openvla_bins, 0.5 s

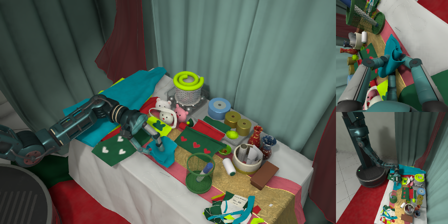R -32 120 1123, 69 71 14, -53 36 77, 6, tips 0 -11 154, 10 6 152, -10 6 153. Camera 891, 1 -72 -69

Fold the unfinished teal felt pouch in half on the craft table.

127 129 129 149 104 153 0 128 128 128 128 128 128 128 128 128
